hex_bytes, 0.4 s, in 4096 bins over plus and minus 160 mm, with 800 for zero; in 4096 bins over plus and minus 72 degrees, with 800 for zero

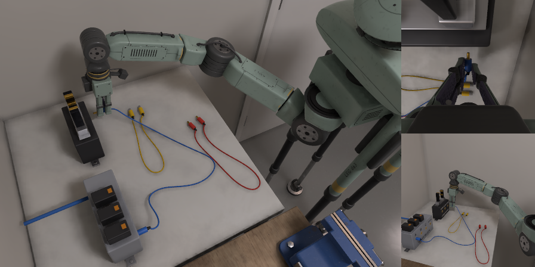R -265 801 656, -9 99 -5, -46 0 89, 14. Base. Camera 877, 5 81 58, 100 -7 0

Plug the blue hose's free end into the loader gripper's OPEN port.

8797F68227F68027F0FED800800800
